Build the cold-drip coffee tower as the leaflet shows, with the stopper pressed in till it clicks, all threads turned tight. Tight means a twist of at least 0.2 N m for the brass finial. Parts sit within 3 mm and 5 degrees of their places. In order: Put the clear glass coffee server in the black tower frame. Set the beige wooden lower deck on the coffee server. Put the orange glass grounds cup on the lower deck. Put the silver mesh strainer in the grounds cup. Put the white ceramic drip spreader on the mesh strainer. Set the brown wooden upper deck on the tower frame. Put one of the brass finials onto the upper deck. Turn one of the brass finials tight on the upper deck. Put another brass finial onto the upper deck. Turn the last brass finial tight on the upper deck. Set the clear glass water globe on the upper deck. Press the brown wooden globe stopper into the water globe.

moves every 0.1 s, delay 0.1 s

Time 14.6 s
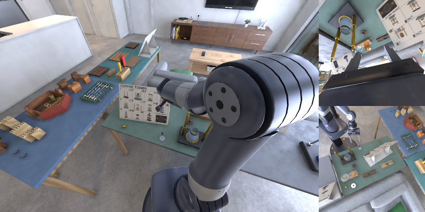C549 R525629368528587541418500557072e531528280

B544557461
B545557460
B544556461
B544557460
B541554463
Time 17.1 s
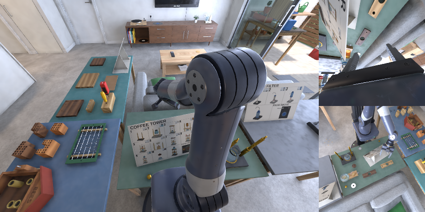C549 R519640378526589537422496563084e526532295

R480549516497514510500
R482550511496516511500
R482553507494519513500
R483554505493522514500
R483553503492525514500
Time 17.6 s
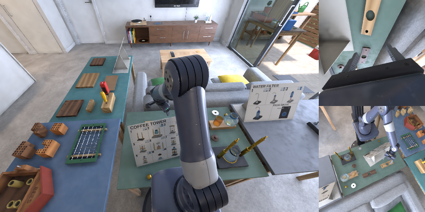C549 R508667386517596523445490583084e517547320

R483552501491526513500
R484549500491524511500
R487542500492520509500
R492532500495513506500
R497523499497506503500
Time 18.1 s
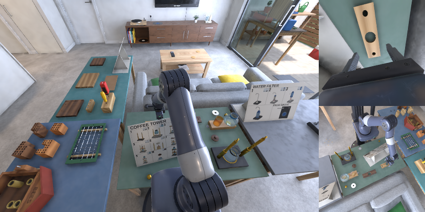C549 R500695387502600502488498599084e514568337

R500511499
hold
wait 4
R500499499
hold
hold
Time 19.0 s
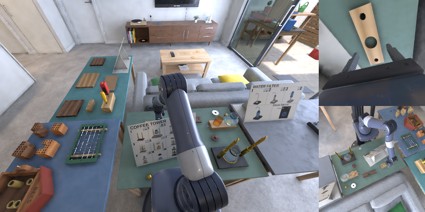C549 R499701387499600500494500600084e514573341

hold
R500509499
R500520500501501500500
R501524500
R501519500
R501511499500500500500
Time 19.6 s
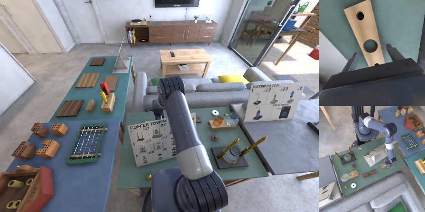C549 R499709387500600500494500600084e513578343

hold
hold
R500499499500500500460
R500500500500500500460
R501499500500500500460
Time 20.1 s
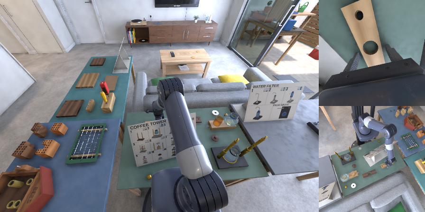C549 R498711387500600500494500600073e512581344

R501499499500500500460
R501499499500500500460
R501499499500500500490
R501499499500500500490
R500499499500500500490
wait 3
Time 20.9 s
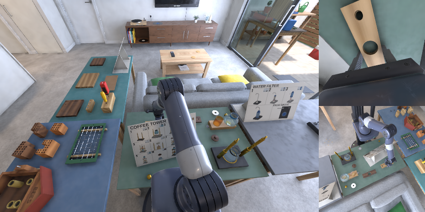C549 R498711387500600500494500600058e512581344

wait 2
R501486499
R503471499
R508457499
R512450499
R515446498
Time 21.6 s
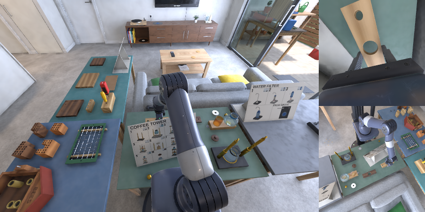C549 R501697387500600500494500600058e514572340

R516446498
R517444498
R517444498
R519445497
R521447494
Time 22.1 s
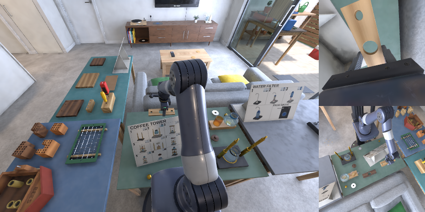C549 R509668387500600500494500600058e522553327

R525449490
R528453487
R533458483
R537463478
R540469474
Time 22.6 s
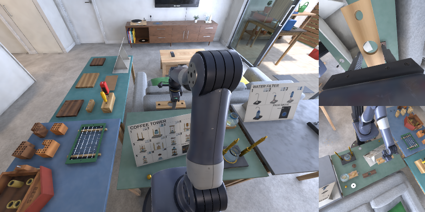C549 R524642380499600500494500600058e531539311

R542476471
R544481468
R545486467
R545491467
R545493466
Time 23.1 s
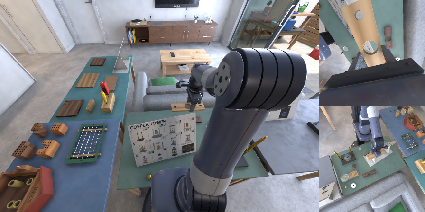C549 R547631364499600501494499600058e539530292

R546493465
R546493465
R545494465
R545495464
R545498464
